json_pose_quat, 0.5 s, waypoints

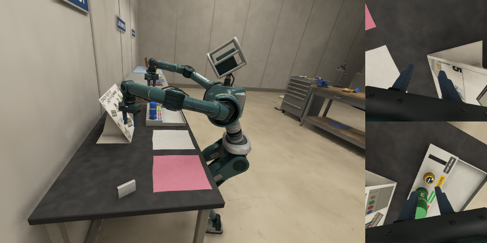R 603 -273 216, 2 0 -100, -58 -82 -1, 38. L 552 265 132, -1 0 -100, 98 -19 -1, 54. Base. Camera 173 1083 541, 9 -91 -40, -99 -14 8
{"right": {"position": [0.603, -0.273, 0.216], "rotation": [0.004, -0.953, 0.302, -0.009], "gripper": 0.038}, "left": {"position": [0.552, 0.265, 0.132], "rotation": [0.001, -0.773, -0.635, 0.004], "gripper": 0.054}, "base": [0.000, 0.000, 0.000]}

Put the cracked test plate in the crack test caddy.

{"base": [0.002, 0.013, 0.170]}
